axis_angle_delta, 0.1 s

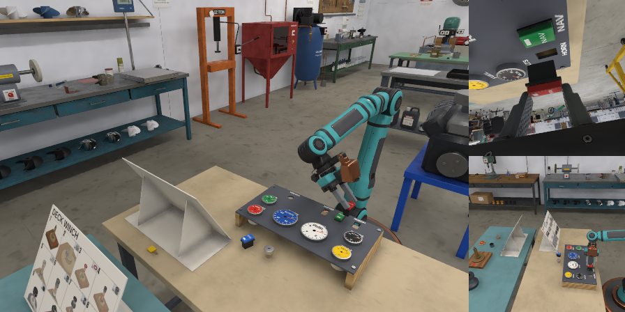R 479 114 996, 6 74 -67, -100 8 0, 42. Base. Camera 1383 393 1603, -67 -60 -44, -66 75 -1

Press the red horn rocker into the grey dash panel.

position: -0.7 3.4 -2.2; rotation: 0.12 0.01 0.99 4.0; gripper: 3.2
base: 0.0 0.0 0.0
